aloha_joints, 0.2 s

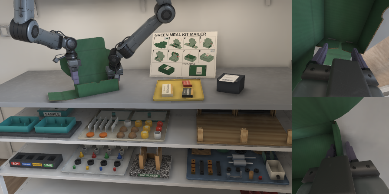R joints 10 23 -75 74 18 -46 63, 347 -106 23, 47 0 -88, 1 -100 0, 34. L joints 0 15 -32 84 -42 -71 -17, 329 120 85, 1 0 -100, -100 0 -1, 79. Torso joints 783. Base. Camera -1205 274 534, 87 -33 -36, -37 -93 -6
[0.004, 0.259, -0.552, 1.465, -0.739, -1.243, -0.289, 0.84, 0.167, 0.398, -1.315, 1.291, 0.311, -0.798, 1.095, 0.37, 0.783, 0.000, 0.000, 0.000]

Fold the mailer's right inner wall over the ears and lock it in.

[0.004, 0.259, -0.553, 1.455, -0.739, -1.237, -0.291, 0.84, 0.188, 0.359, -1.386, 1.228, 0.423, -0.841, 1.038, 0.37, 0.782, 0.000, 0.000, 0.000]
